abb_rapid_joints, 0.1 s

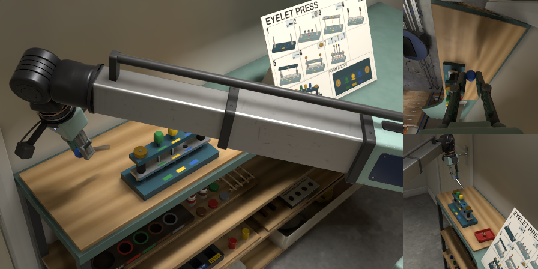R joints -39 94 194 194 -17 -102 -67, 724 463 158, 7 -31 -95, 97 24 0, 21. Torso joints 641. Camera 59 795 842, 53 -54 -66, -67 -74 7
MoveAbsJ [-39.1,94.2,194.1,194.1,-17.1,-102.0,-67.0], vmax, fine, tool0;
g_MoveTo 20.6;
Set_torso [641.2];

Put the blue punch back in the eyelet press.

MoveAbsJ [-33.6,98.2,170.0,170.0,-5.2,-100.3,-70.4], vmax, fine, tool0;
g_MoveTo 10.9;
